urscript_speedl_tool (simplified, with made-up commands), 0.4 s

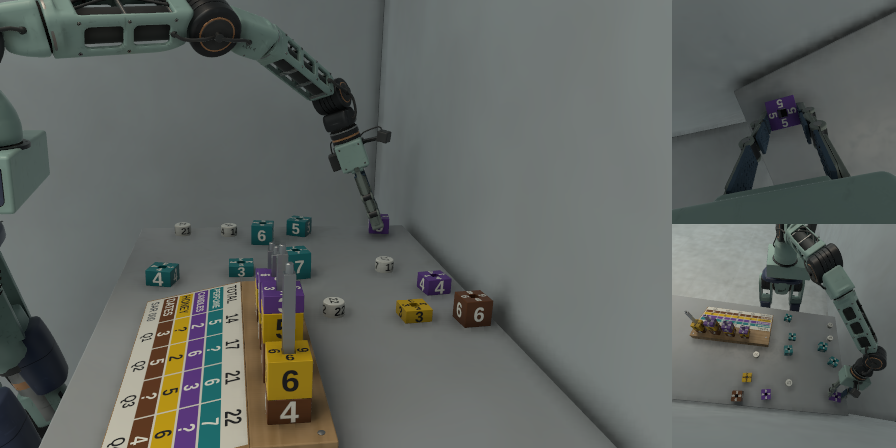R 100 355 1327, 38 93 0, -1 0 -100, 43. Base. Camera 1197, 1 27 96, 100 -4 0

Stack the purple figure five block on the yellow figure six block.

speedl(in_tool([0.028, 0.129, -0.130, 0.02, 0.00, -0.04]), a=5)
rq_move(196)
set_base([0.000, 0.000, 0.000])
